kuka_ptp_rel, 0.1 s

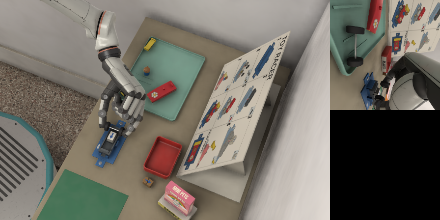R joints 33 41 105 127 -80 -83, 346 -469 51, -80 -24 -55, 29 -96 0, 30, tips 21 31 177, 21 103 178, 9 62 99, -14 57 89, -30 56 80. Torso joints 460. Camera -96 -945 1328, 40 28 -88, 64 -77 5

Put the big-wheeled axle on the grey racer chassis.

PTP_REL {A1 0.02, A2 0.63, A3 -0.61, A4 0.52, A5 -0.34, A6 0.18}
GRIP(26.6)
